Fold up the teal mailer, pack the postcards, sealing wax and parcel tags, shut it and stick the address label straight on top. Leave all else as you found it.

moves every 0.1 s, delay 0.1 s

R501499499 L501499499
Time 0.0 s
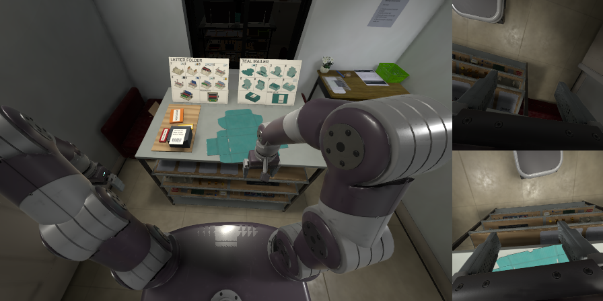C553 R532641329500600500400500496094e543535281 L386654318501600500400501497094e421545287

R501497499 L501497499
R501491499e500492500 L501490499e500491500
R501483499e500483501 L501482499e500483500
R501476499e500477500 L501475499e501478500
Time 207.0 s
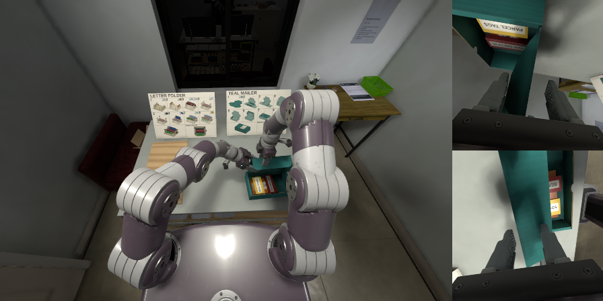C553 R547670364501600498513498401042e547559321 L541684365577564502496501600060e476602315

L499499499
L494498498500499502500
L487497497500499504500
L476495495500499508500
L468496491499499511500
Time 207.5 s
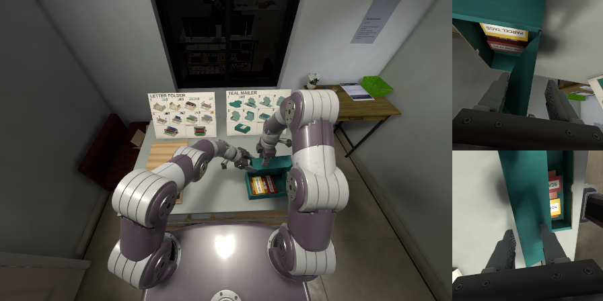C553 R547670364501600498513498401042e547559321 L538683364574567503495501600060e475600314

R499501498 L471506481499498515500
R500502497 L478519470499498518500
R500503494 L487528463498498518500
R501504493 L494530465498498515500
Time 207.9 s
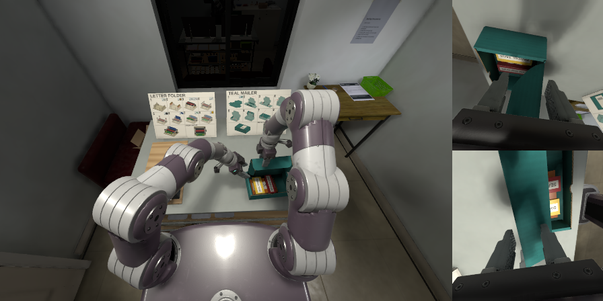C553 R547670363501600498513498401042e547559321 L527688355558582504492501600060e473591309

R500503494 L500527476499499510500
R500502496 L504521488
R500502498 L506517495500500501500
L506514497
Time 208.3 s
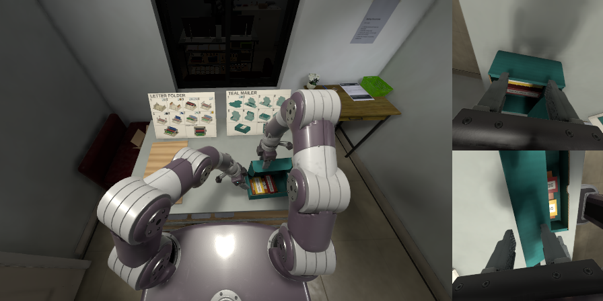C553 R547671361501600498513498401042e547558321 L527699347547588503490501600060e478593307

L505510499
L503506499
L501503498
hold
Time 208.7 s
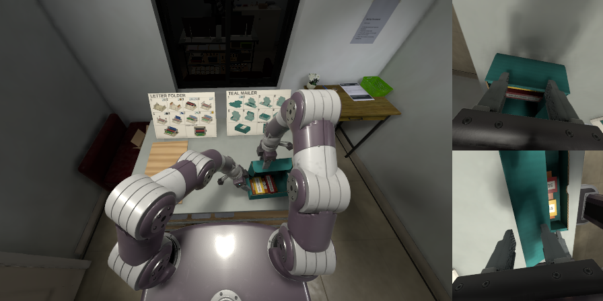C553 R548671361501600499513498401042e547558321 L529702347548588504490501600060e480597308

hold
R500503496
R501505492
R501508486
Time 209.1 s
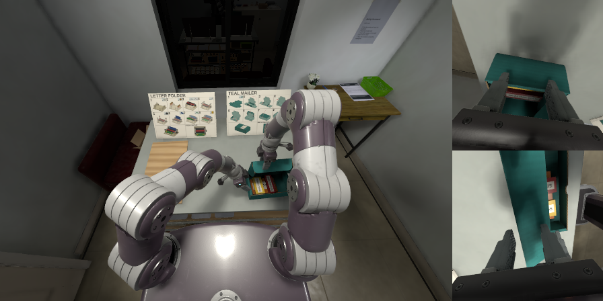C553 R548672360501600498513498401042e547558321 L529702347548588504490501600060e480597308

R502511481
R502516479
R503518480501500500503
R503520481501500500500
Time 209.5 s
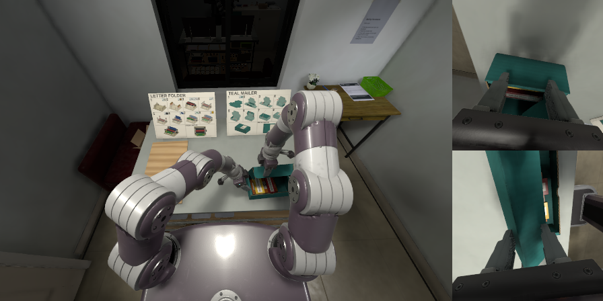C553 R548677353501600499513499401043e548558320 L529702347548588504490500600060e480597308

R502522483503500500505
R502521486505500501500
R502519489508499501500
R502517491508499501500
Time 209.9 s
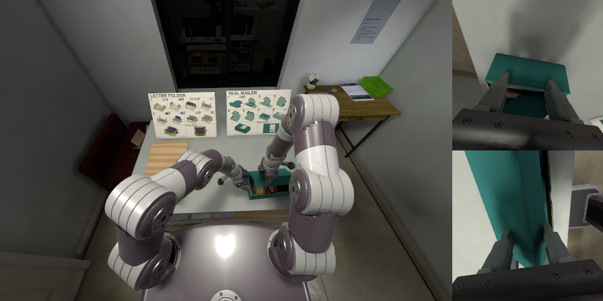C553 R549685347500600505512505401049e549562322 L529702347548588504490500600060e480597308

R503516491508500500500
R503517492508500501500
R502516492506500501500
R502512494503500500500 L500503498
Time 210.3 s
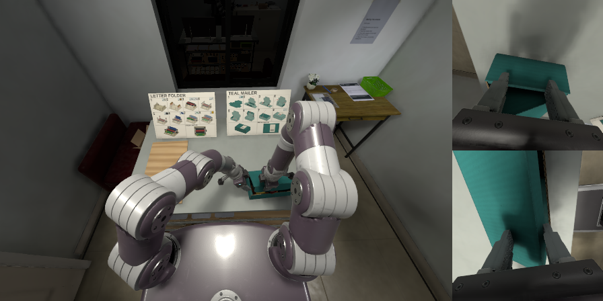C553 R550692343499599517513517402049e550566323 L530702347548588504490500599060e480597308

R502507496501500500500e498524431
Re497520429
Re497519428 L500503498499500501500
Re497519428
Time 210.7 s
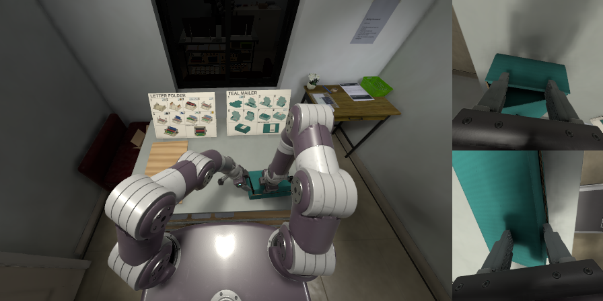C553 R550694342499598519512519403050e550569323 L530702347548588504490500600060e480597307

Re497519428
Re497519428
Re497519428
hold
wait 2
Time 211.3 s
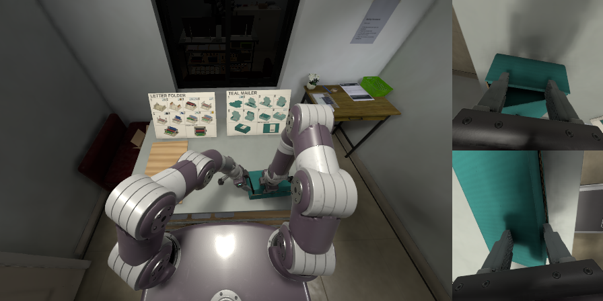C553 R550694342499598520512520403050e551569324 L530702347548588504490500600060e480597308

R501501497498500499500
R502501495497499499507
R502502492494499499500
R502502491492500499500
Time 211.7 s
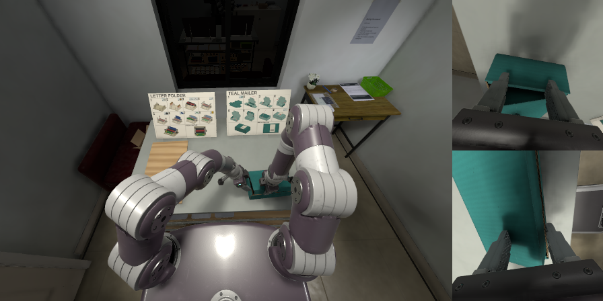C553 R551695341499599517513517402057e551569324 L530702347547588504490500600060e480597308

R501502493
hold
R499501498498500500504
R499504496492500499500
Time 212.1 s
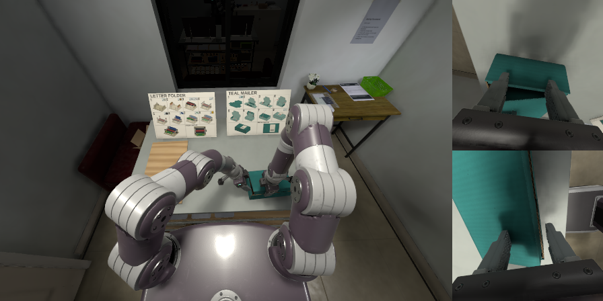C553 R551695339500599511513511401061e551570324 L530702347547588504490500600060e480597307

R500508497487500498500
R501510498487500498500
R501510498490500497500
R500507499
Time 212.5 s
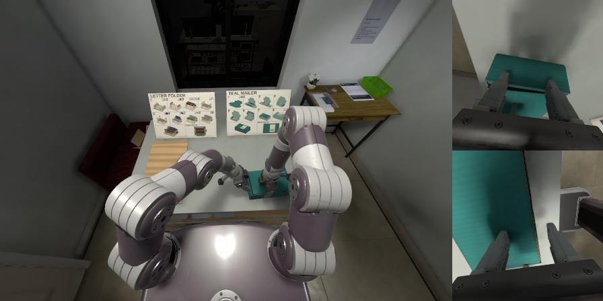C553 R551698338502600495513495401061e550573327 L530702347547588504490500599060e480597307

R500508499498500500500
hold
hold
hold
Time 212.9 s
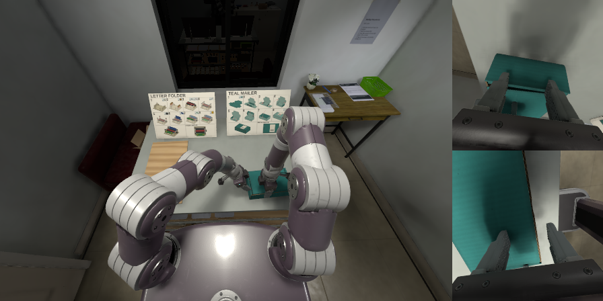C553 R551698339502600494513494401061e549574328 L530702348547588505490500599060e480597308

hold
R500506499
R500503499
R501499499
R501494499
R504490500
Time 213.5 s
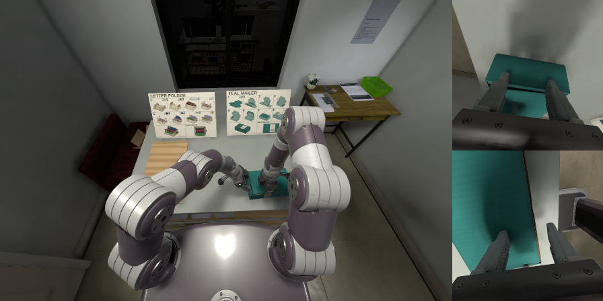C553 R551698338502600493513493401061e549573327 L530702347548588505490500599060e480597308

R506489502
R506492503
R504495502
hold
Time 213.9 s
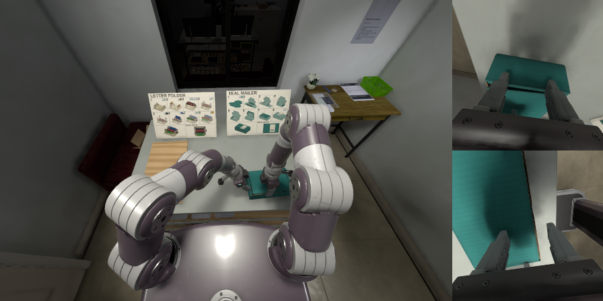C553 R553694339502600492513492401061e551570326 L530702347547588504490500600060e480597308

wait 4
R500500500
hold
hold
hold
R498500496500500500460 L500504498
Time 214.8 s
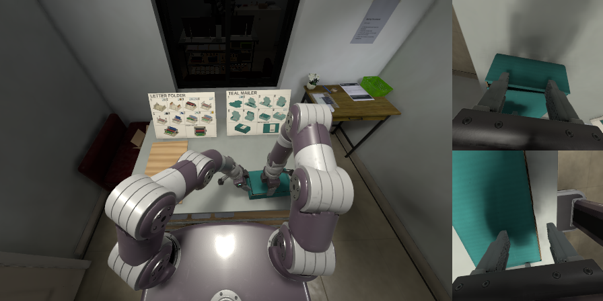C553 R553694339502600492513491401061e551570326 L530702347547588504490500600060e480597307

R495500491499500500460 L500505498
R491500484499500500460
R488501480499501500468
R488504481
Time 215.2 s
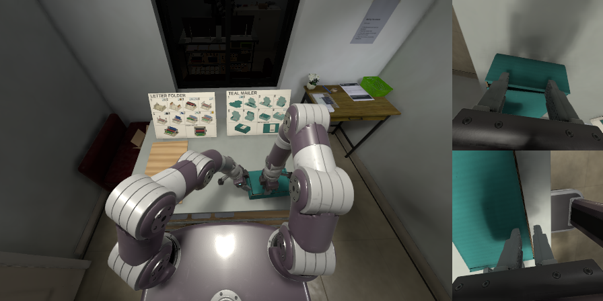C553 R551694335503600491512491401021e549570325 L530702347548588505490500599060e480597308

R490507485499501500500
R494510493
R497511501
R499507505
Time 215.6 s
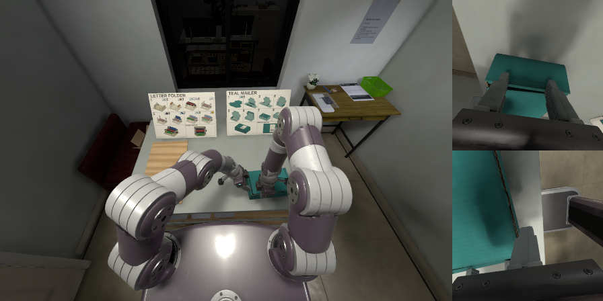C553 R547698330503599490511490401000e546572325 L530702347548588505490500599060e480597308

R500501507
R500496506
R500492504
R500489503
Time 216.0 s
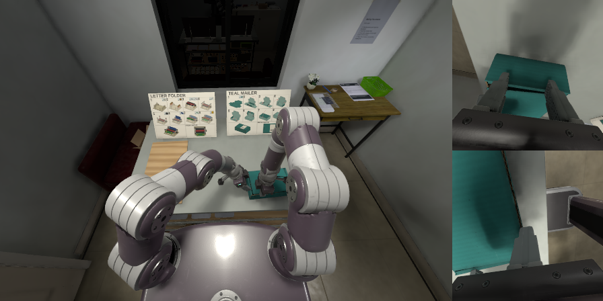C553 R547698332503599489511489401000e546573327 L530702347548588505490500599060e480597308

R500488503
R500488503
R500488502
R500487503
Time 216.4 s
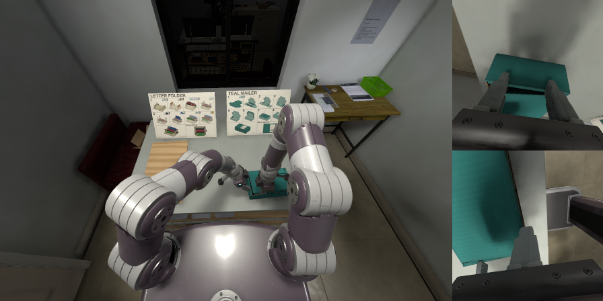C553 R547693333502599490511490401000e546569325 L530702347548588505490500599060e480597308

R500488504
R499488504
R499488504
R500489505
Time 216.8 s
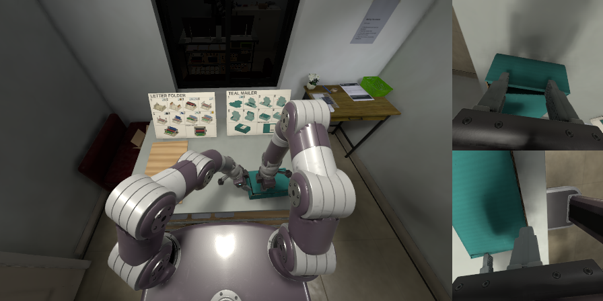C553 R547688335502599490511490401000e546565322 L530702347548588505490500599060e480597308

R500490504
R500494498
R501499491
R502501488
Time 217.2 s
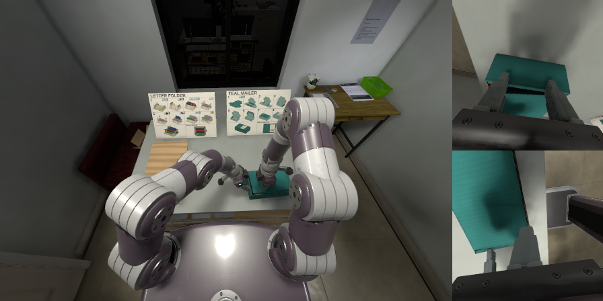C553 R546685335502599490511489401000e546562320 L530702347548588505490500599060e480597308

R502501487
R501501488
R501502488
R501501491
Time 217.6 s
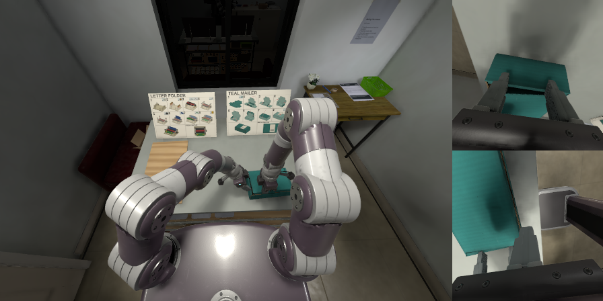C553 R547685330502599490511490401000e546562319 L530702347548588505490500599060e480597308

R501500494
hold
R500500499
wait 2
R500504500503500500500
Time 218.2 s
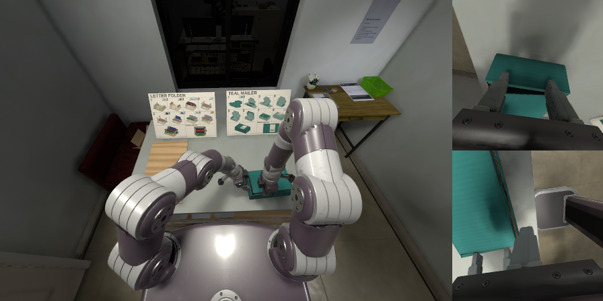C553 R547686328502599490511490401000e546561318 L530702347548588505490500599060e480597308

R500508501507500500500
R500512502510500500500
R498514503513500500500
R498516502514500501500
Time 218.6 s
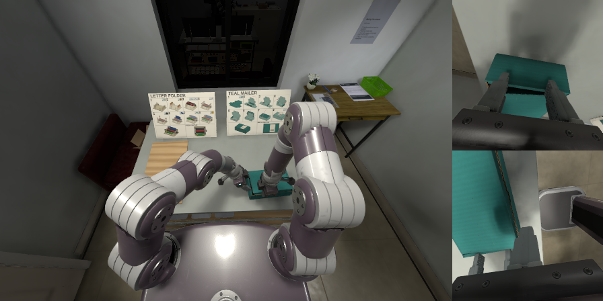C553 R548689328503600498511498401000e546564316 L530702347548588504490500599060e480597308

R499519501513500501500
R500520501509500500500
R499517501504500500500
R499511502
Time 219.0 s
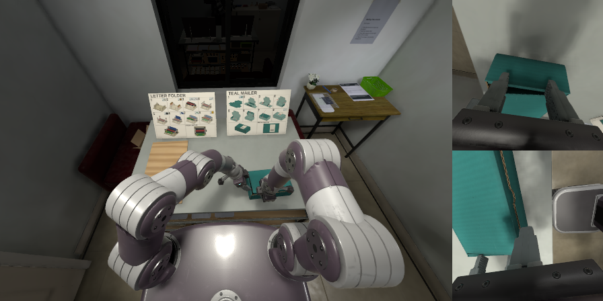C553 R547697331503599517511516402000e546575299 L530702348548588505490500599060e480597308

R499505505
R499501506
R499498506
R500495505
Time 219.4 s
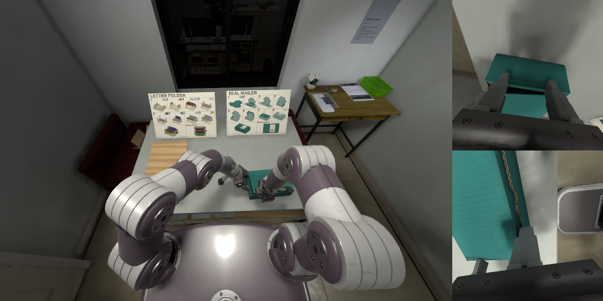C553 R547700332502598517511517402000e546578299 L530702347548588505490500599060e480597308

R500490504
R500487504
R500487504
R500488504
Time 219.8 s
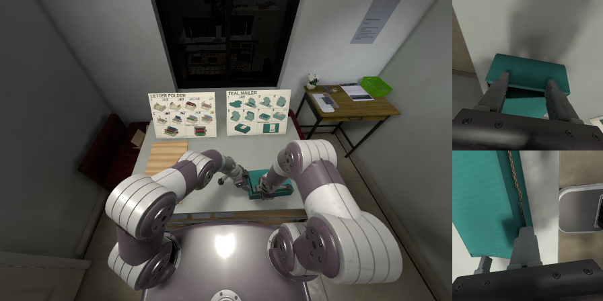C553 R547696334502599517511517402000e546574301 L530702348548588505490500599060e480597308

R500488504
R500487504
R500487504
R500488503
